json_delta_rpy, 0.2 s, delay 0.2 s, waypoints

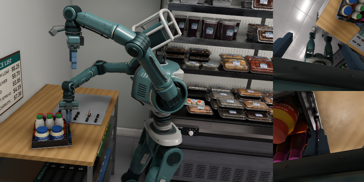R 481 -208 70, 1 21 -98, -100 2 0, 4. L 481 124 520, 0 0 -100, 0 -100 0, 110. Base. Camera 573 1339 850, -29 -89 -35, -96 28 7

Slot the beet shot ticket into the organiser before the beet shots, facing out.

{"right": {"position": {"x": -0.3, "y": 1.8, "z": -4.9}, "rotation": {"roll": -0.2, "pitch": 0.1, "yaw": -0.3}, "grip": 0.00}, "left": {"position": {"x": -0.2, "y": 0.4, "z": -1.0}}, "base": {"forward": -0.3, "left": 0.1, "turn_left": 0.0}}
